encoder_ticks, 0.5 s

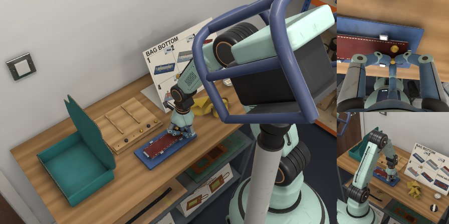R joints -1 25 122 0 26 116, 389 5 35, -1 0 -100, -42 -91 0, 11, tips 0 -14 132, 12 7 133, -12 6 132. Torso joints 282. Base. Camera -162 612 1095, 48 -46 -75, -69 -73 0
2040,2333,3437,2045,2343,3367,11,0,-14,132,12,7,133,-12,6,132,282,0,0,2048

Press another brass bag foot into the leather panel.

2040,2329,3437,2045,2347,3366,23,0,-20,132,17,10,133,-17,10,132,282,0,0,2048
